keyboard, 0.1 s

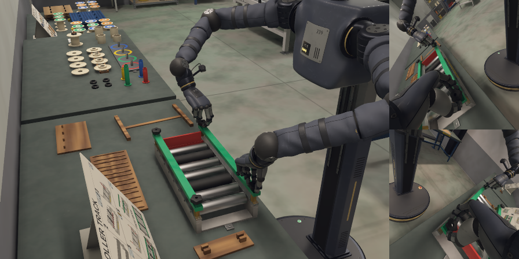R 17 714 1344, 0 100 1, 68 1 -73, 27, tips 15 25 124, 24 68 125, 6 67 125, -10 41 57, -21 41 51. L 164 715 946, 0 100 0, 25 0 -97, 27, tips 16 -26 124, 24 -69 126, 6 -67 125, -10 -41 57, -22 -41 51. Base. Camera 830, -1 49 87, 100 2 0

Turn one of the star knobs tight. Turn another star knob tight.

R> e9 x15 L> e9 x15 middle 0 -1 1 ring 0 -2 -2 little -1 -2 -1
